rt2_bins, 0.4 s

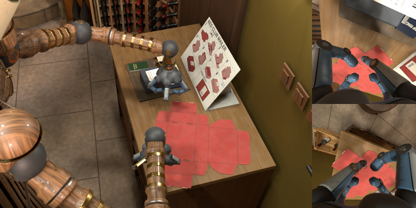R 546 -106 887, 8 15 -99, 47 87 17, 15, tips 0 0 179, 34 0 132, 0 35 132, -34 0 132. L 745 240 887, -9 -15 -98, 48 86 -18, 15, tips 0 0 179, 34 0 132, 0 -34 132, -34 0 132. Base. Camera 224 -901 2329, 24 59 -77, 93 -38 0

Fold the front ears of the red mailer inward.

0 128 128 108 128 128 128 235 128 128 128 128 128 128 128 128 128 128 128 128 128 128 108 128 128 128 235 128 128 128 128 128 128 128 128 128 128 128 128 128 128 128
